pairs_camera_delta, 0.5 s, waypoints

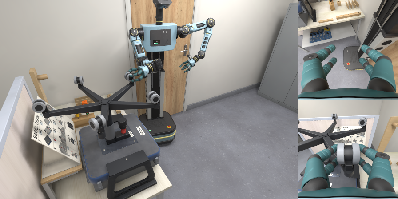R -127 -148 1116, -83 45 -33, -52 -41 75, 41, tips 19 -28 130, 19 29 131, -19 29 131, -19 -28 130. L 339 -308 1712, -78 59 22, -15 -51 85, 59, tips 19 38 131, 19 -37 131, -19 -37 131, -19 37 131. Base. Camera 1635, -2 -85 -52

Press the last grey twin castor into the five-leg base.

R: position x=-4 y=-6 z=-14 rotation rx=+2.4 ry=+0.6 rz=-1.0 grip=-15 thumb thumb_x=+0 thumb_y=+27 thumb_z=-10 index index_x=+0 index_y=-42 index_z=-21 middle middle_x=+0 middle_y=-42 middle_z=-21 ring ring_x=+0 ring_y=+40 ring_z=-19 | L: position x=-1 y=+2 z=-3 rotation rx=+0.2 ry=+0.0 rz=+0.0 grip=+1 thumb thumb_x=+0 thumb_y=+0 thumb_z=+0 index index_x=+0 index_y=-1 index_z=+0 middle middle_x=+0 middle_y=+0 middle_z=+0 ring ring_x=+0 ring_y=+0 ring_z=+0 | base forward=+0 left=+0 turn_left=+0.0
